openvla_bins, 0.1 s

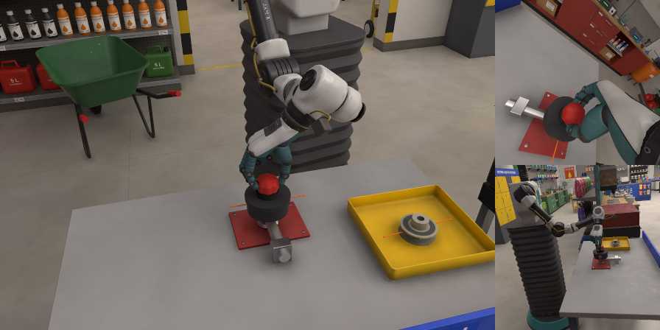R 42 34 857, 3 83 56, -100 6 -4, 38, tips 15 19 124, 24 73 125, 6 72 125, -10 43 56, -22 42 51. Base. Camera 638, -3 -83 -56

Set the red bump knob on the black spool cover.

128 128 128 128 123 124 112 128 126 128 128 130 128 128 130 128 128 128 128 128 128 128 128 128 128
